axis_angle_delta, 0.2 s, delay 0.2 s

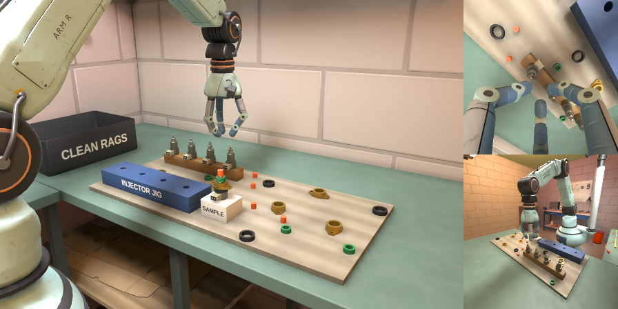R 503 194 140, -1 0 -100, -60 80 1, 23, tips 0 -22 146, 16 9 145, -16 9 145. Base. Camera -40 -561 398, 57 76 -33, 79 -61 -2

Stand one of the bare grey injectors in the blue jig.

position: 1.7 -1.0 -1.3; rotation: -0.19 -0.27 0.94 2.1; gripper: 3.2; thumb: 0.0 -0.1 0.0; index: 0.5 0.3 0.1; middle: -0.5 0.3 0.1
base: 0.0 0.0 0.0
